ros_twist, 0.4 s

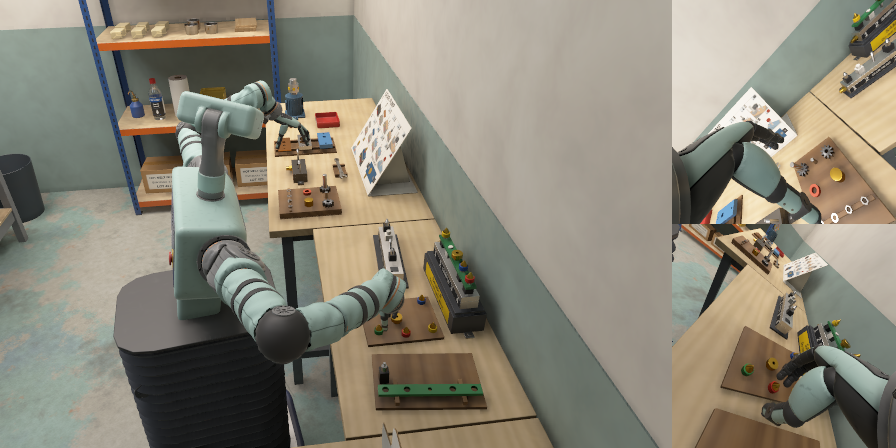R 422 -298 112, 0 0 -100, 59 81 0, 33, tips 13 16 104, 18 62 105, 3 62 105. L 351 422 265, 0 0 -100, -100 0 0, 81, tips 13 10 103, 18 -89 104, 3 -90 105. Base. Camera 57 -1152 1002, 22 80 -55, 96 -28 -1

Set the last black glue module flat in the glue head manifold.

right_twist: {linear: {x: -0.084, y: -0.192, z: 0.001}, angular: {x: 0.01, y: 0.00, z: 0.84}}
right_gripper: {position: 0.033}
right_thumb: {thumb_x: 0.000, thumb_y: 0.000, thumb_z: 0.000}
right_index: {index_x: 0.000, index_y: 0.000, index_z: 0.000}
right_middle: {middle_x: 0.000, middle_y: 0.000, middle_z: 0.000}
left_twist: {linear: {x: 0.000, y: 0.000, z: 0.000}, angular: {x: 0.00, y: 0.00, z: 0.00}}
left_gripper: {position: 0.081}
left_thumb: {thumb_x: 0.000, thumb_y: 0.000, thumb_z: 0.000}
left_index: {index_x: 0.000, index_y: 0.000, index_z: 0.000}
left_middle: {middle_x: 0.000, middle_y: 0.000, middle_z: 0.000}
cmd_vel: {linear: {x: 0.000, y: 0.000}, angular: {z: 0.000}}
